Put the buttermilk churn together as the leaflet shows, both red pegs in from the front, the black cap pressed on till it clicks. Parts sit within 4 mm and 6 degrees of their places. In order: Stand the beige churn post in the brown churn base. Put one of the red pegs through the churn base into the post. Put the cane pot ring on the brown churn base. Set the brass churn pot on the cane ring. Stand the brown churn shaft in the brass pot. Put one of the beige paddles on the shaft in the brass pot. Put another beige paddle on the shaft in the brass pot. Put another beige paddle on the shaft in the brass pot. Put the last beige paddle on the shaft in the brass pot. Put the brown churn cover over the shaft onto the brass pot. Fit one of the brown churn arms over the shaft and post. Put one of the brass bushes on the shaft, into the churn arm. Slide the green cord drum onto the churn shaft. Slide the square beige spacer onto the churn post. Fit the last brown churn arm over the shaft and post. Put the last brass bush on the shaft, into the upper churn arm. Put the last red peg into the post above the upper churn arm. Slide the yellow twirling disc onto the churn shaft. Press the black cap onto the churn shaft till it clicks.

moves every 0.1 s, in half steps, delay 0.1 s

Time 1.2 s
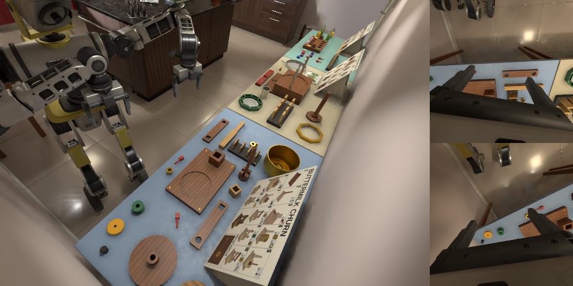C548 R424634388500600500576500564110e372599342 L486639446500600500577500564110e469584516

hold
B500500503
B500500509
B500500519
B500500529
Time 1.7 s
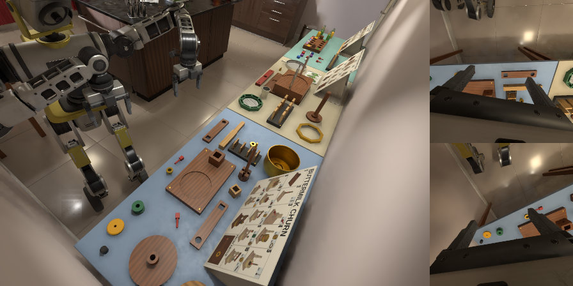C548 R425634389500600500575500566110e374599342 L486639448500600500575500566110e468584518

L500500502 B500500538
R500500502 B500500546
B500500554
L500500502 B500500561
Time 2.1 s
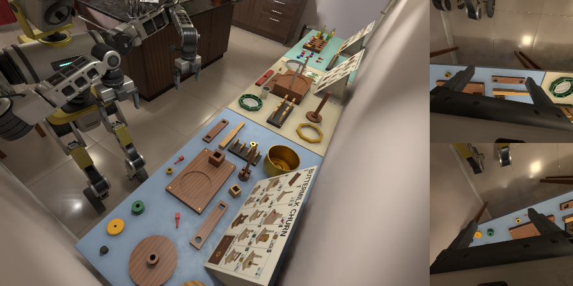C548 R432635397500600500567500575110e385599344 L484639464500600500567500574110e459585529

B500500567
B500500572
B500500576
B500500579
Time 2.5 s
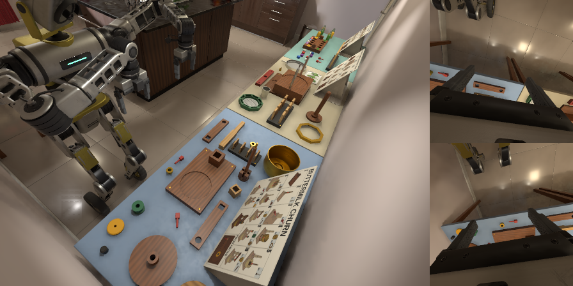C548 R440635413500600500550500587110e405599350 L478639489500600500550500587110e441585547

R500500502 B500500580
L498500500 B500500581
B500500581
B500500580
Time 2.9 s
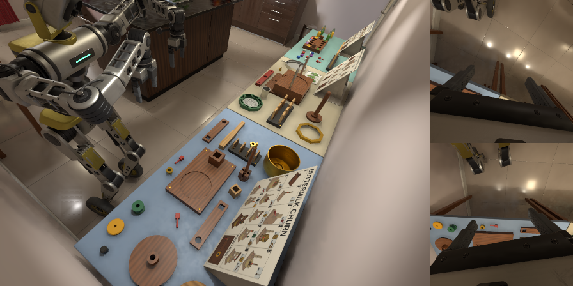C548 R446635433500600500527500596110e427599364 L464639516500600500528500596110e414585563

B500500576
B500500572
B500500567
B500500562
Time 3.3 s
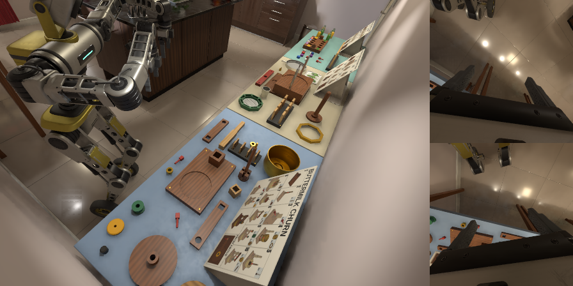C548 R447635452500600500505500600110e444599381 L446639537500600500505500600110e386585572

R502500498 B500500555
B500500547
L502500500 B500500538
B500500530
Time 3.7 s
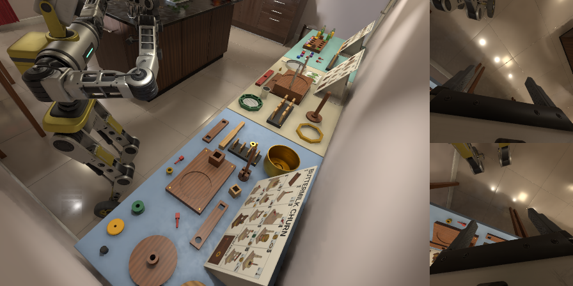C548 R445634465500600500489500599110e454599396 L430639549500600500489500599110e364585574

B500500521
B500500511
R500500498 L502500498 B503500503
B511500499
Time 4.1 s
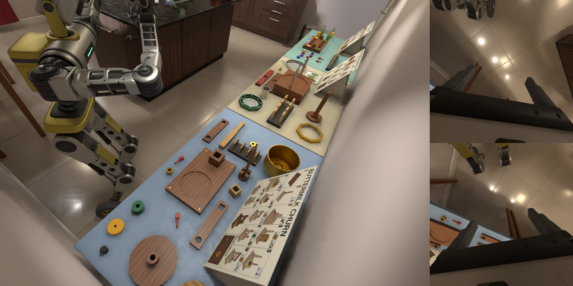C548 R444634470500600500484500599110e457599402 L425639553500600500484500599110e356585574

B523500499
B535500500
B546500500
B554500500
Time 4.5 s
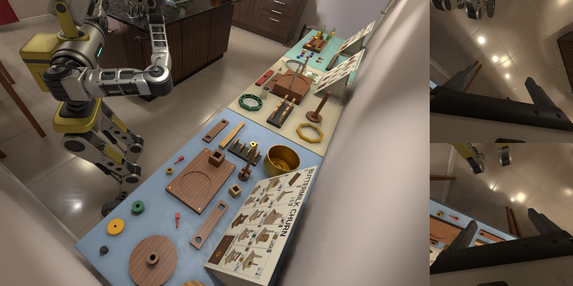C548 R455634471500600500484500599110e466599403 L436639554500600500484500599110e365584575

B560500500
B564500500
B565500500
B563500500
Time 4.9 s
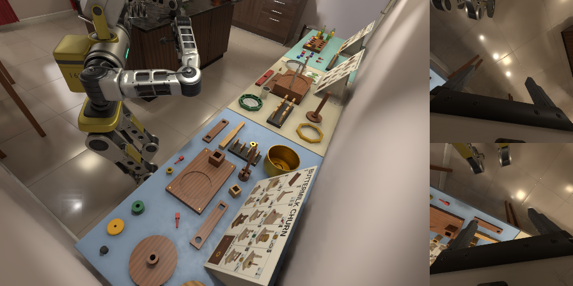C548 R481634475500600500484500599110e491599407 L463639558500600500484500599110e390584579

B559500500
B554500500
B546500500
B536500500
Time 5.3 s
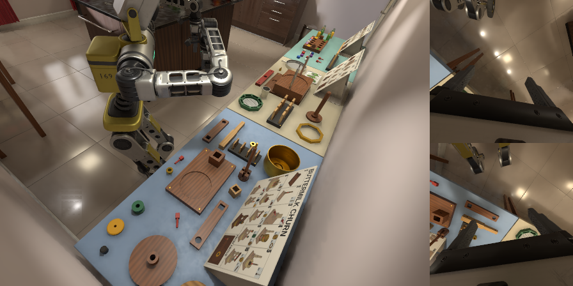C548 R506635479500600500484500599110e516599411 L488639562500600500484500599110e416584583

B524500500
B512500500
B503500497
B500500490
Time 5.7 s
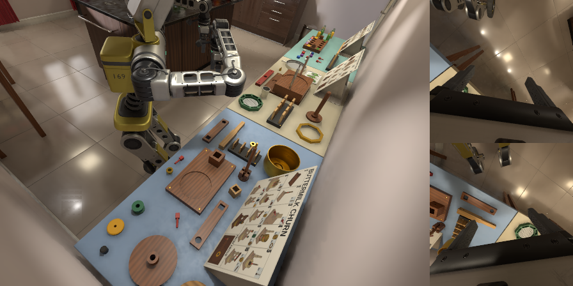C548 R515635481499600500484500599110e528599413 L497639564500600500484500599110e428584585

B501500481
B503500471
B504500461
B505500452
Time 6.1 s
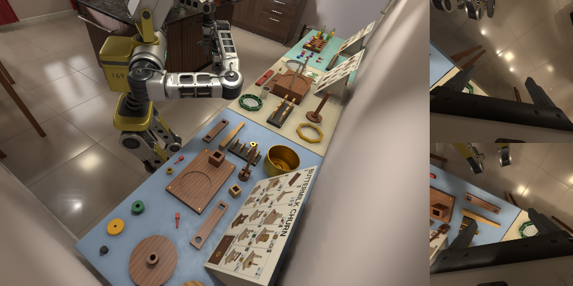C548 R517635475500600500491500600110e526599408 L504639559500600500491500600110e435584585

R500500498 L502500498 B506500444
B506500437
B506499432
R500500498 B507499427
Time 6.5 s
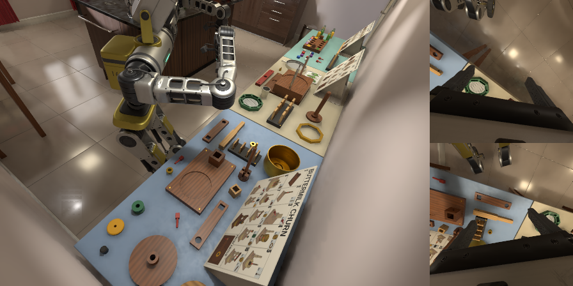C548 R521635460500600500508500600110e519599393 L524639545500600500509500600110e458584583

B507500423
B507500421
L500500500 B507499420
B507499420
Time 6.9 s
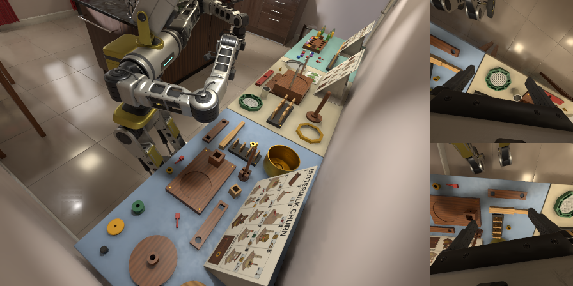C548 R522635440500600500531500595110e505599375 L544639522500600500531500595110e489584574

B507500421
B507500423
B506499427
B506499432
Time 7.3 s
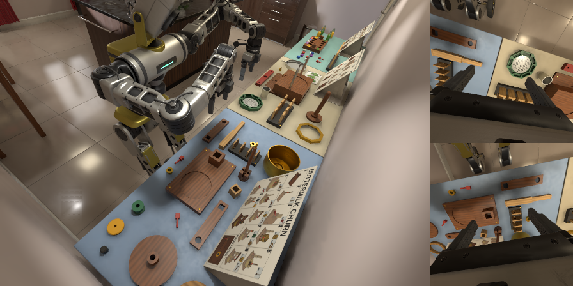C548 R519635419500600500553500585110e486599361 L560639494500600500553500585110e519584558

B506500439
B505500446
B504500453
B503500462
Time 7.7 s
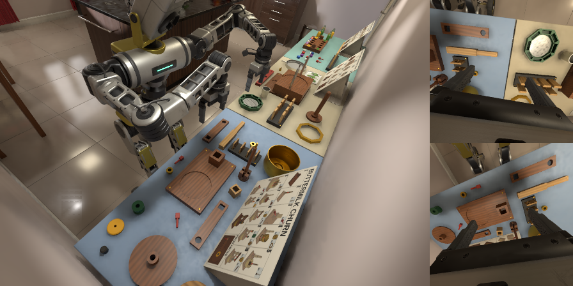C548 R513635405500600500567500574110e469599353 L566639471500600500567500574110e538584540

R500500502 B502500471
L500500502 B502500481
B501500491
L500500502
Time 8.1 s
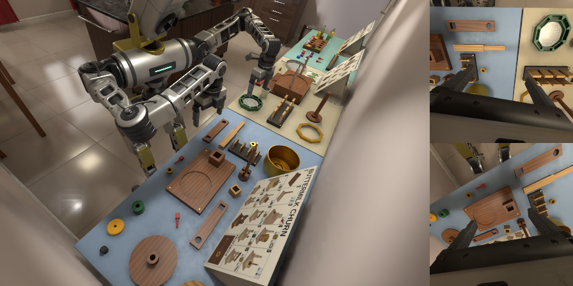C548 R509635399500600500573500569110e461599350 L568639461500600500573500569110e547584530

hold
hold
R502500500
hold
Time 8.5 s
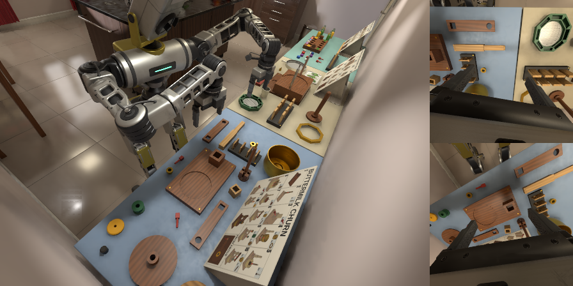C548 R509635399500600500573500569110e461599350 L568639461500600500573500569110e547584530

hold
hold
R500506500e500506500 L500506500e500506500
R500522500e500522500 L500522500e500522500
R500538500e500538500 L500538500e500538500
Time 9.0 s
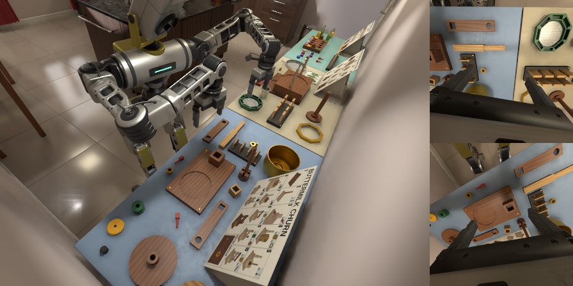C548 R510636399500600500573500569110e461600350 L568640461500600500573500569110e547585530

R500546500e500544500 L500546500e500544500
R500544500e500544500 L500544500e500544500
R500534500e500538500 L500534500e500538500
R500518500 L500518500e500522500
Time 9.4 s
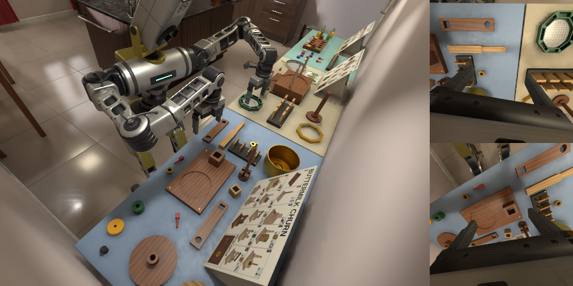C548 R509645399500600500573500569110e461609350 L568650461500600500573500569110e547594530

hold
hold
hold
hold
hold
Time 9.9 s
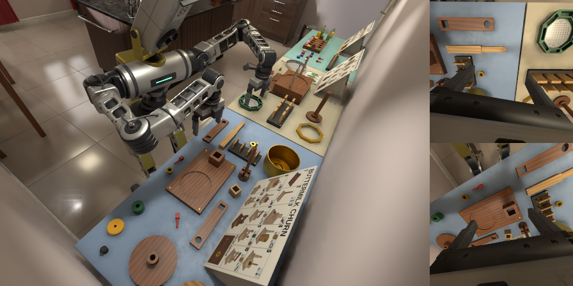C548 R510646399500600500573500569110e461611350 L568651461500600500573500569110e547596530

L502502500
L506502495498500498500
L511502489493502495500
L518504482487504491500e498510504
L526506477483506488500e497512506
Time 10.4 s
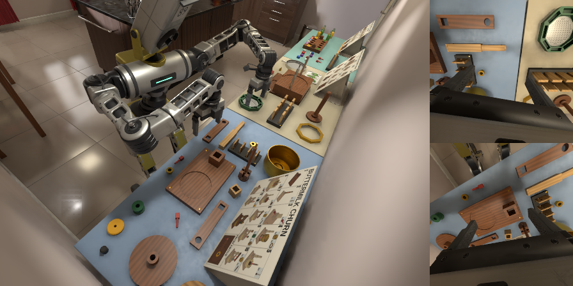C548 R510646399500600500573500569110e461611350 L569651460502600498573500568110e547597530

L533504471480508484500e500516504
L540502462478510480500e503520506
L546500455473512475500e501520506
L551494449469514471500e499526510
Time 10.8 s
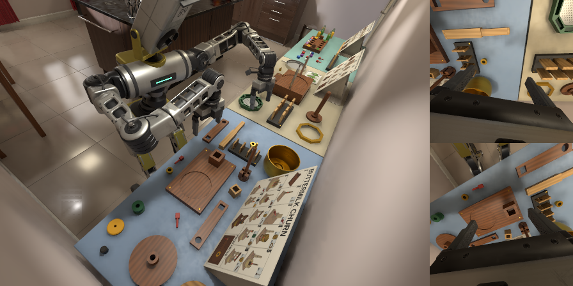C548 R510646399500600500573500569110e461611350 L576652454512598483577501564110e547600531

L555484442467516467500e503532506
L560476436466518461500e504530504
L562466432464520457500e504532504
L561452430463522451500e506536501
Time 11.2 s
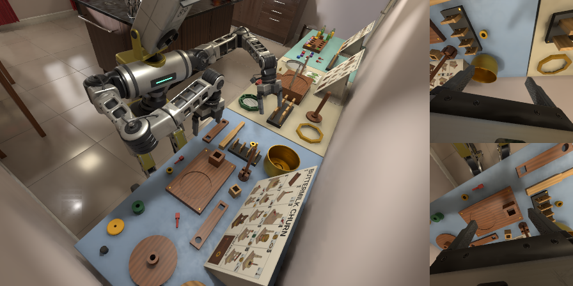C548 R510646399500600500573500569110e461611350 L588649442532585459584495554110e548607532

L559438428462524445500e510534495
L555426428464526439500e511530491
L547416429465526433500
L533408432467528431500
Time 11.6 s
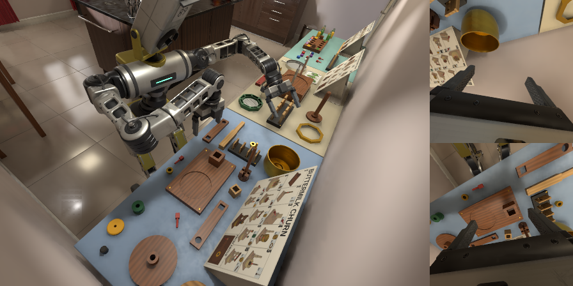C548 R510646399500600500573500569110e461611350 L601637426550554432587474543110e550615531

L516406436471532429500e516528482
L494408438475534426500e518522478
Re498500500 L472416436480536424500e519512472
L449430437486540421500e523512468
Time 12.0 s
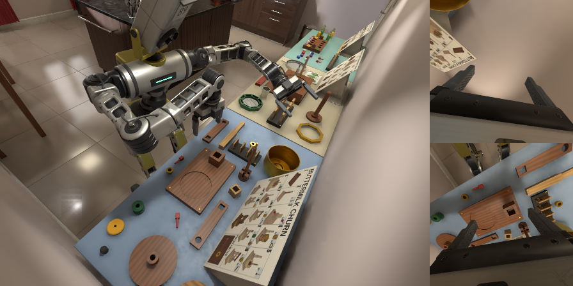C548 R510646399500600500573500569110e461611350 L604618412548510413572439533110e553621527

L427446437492544420500e521508468
R500500500 L410468441496548420500
L398492446504552419500
L393520454510552421500
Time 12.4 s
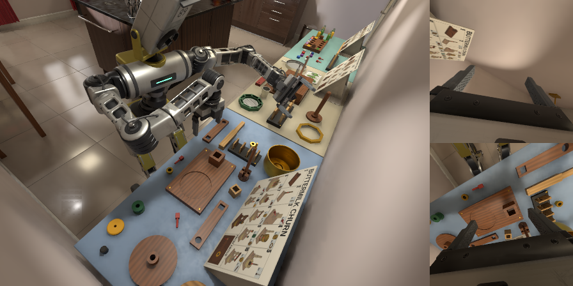C548 R510646399500600500573500569110e461612350 L590606398515484402534408520110e558623520

L394544466516554422500e520484462
L405568479523554423500e519474464
L423584496529552425500e517474464
Re500502500 L445600510535548428500e513474467
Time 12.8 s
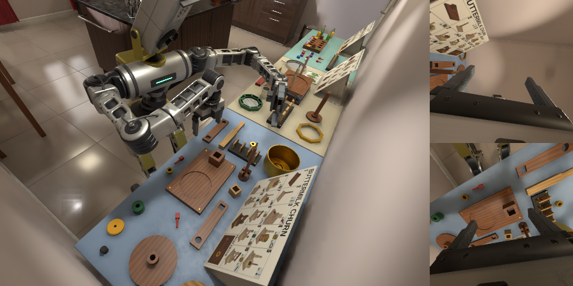C548 R509646399500600500573500569110e461611350 L568614390470501405480402505110e562620511

L468604523539544432500e509470471
L494602537542540436500e509466467
L517596549546536439500e507466469
L536584557549530445500e504466476
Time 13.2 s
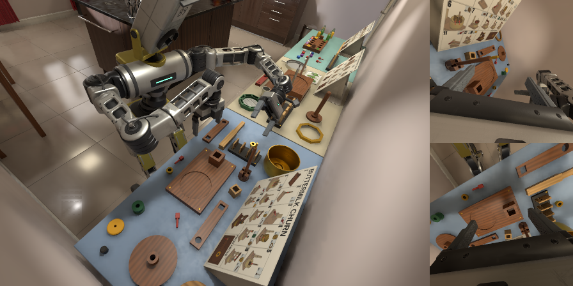C548 R509647399500600500573500569110e461612350 L560636395453547425434425495110e564614505

L551568563547524449500e502464478
L561552568548518453500e500466482
L565536570546514457500e498468484
L565522568542510462500e497470488
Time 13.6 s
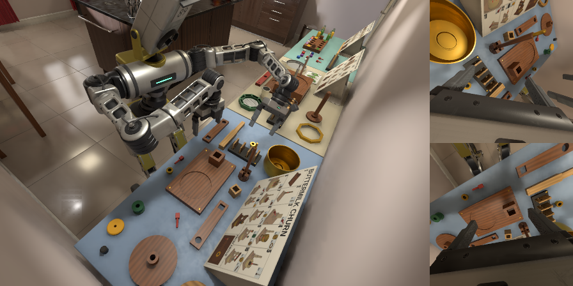C548 R510646399500600500573500569110e461612350 L570651409467584458410459489110e565607500

L562510562537506466500e497472488
L556500557533504473500e497476490
L547494550528502477500e497480492
L538492540522502482500e497482492
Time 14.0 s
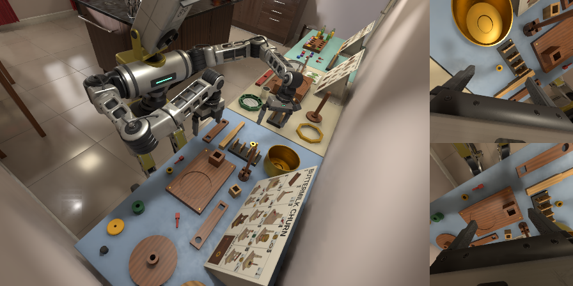C548 R509646399500600500573500569110e461612350 L583654423489598486402487486110e564601498

L529492529517500486500
L518494518511500491500
L509496509506500495500
L502500504
